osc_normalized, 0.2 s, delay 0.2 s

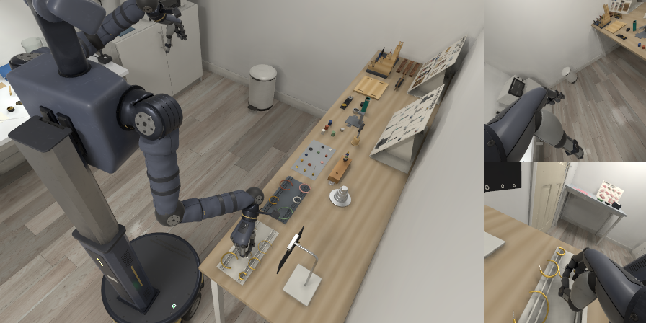R 89 -508 829, -10 -25 -96, -98 19 5, 0, tips 18 40 106, 20 52 108, 6 44 67, -10 41 60, -21 40 54. L 546 42 1322, 0 0 -100, -100 0 0, 96, tips 15 12 123, 21 -106 124, 4 -106 125, -13 -107 122, -28 -104 102. Base. Camera -421 -689 1945, 61 27 -74, 43 -90 3

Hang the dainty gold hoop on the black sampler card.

[0.014, 0.025, 0.039, 0.098, -0.060, 0.264, 1.00, 0.000, 0.000, 0.000, 0.000, 0.000, 0.000, 0.000, 0.000, 0.000, 0.000, 0.000, 0.000, 0.000, 0.000, 0.000, 0.000, 0.000, 0.000, 0.000, 0.000, 0.000, -1.00, 0.000, 0.000, 0.000, 0.000, 0.000, 0.000, 0.000, 0.000, 0.000, 0.000, 0.000, 0.000, 0.000, 0.000, 0.000, 0.000, 0.000, 0.000]
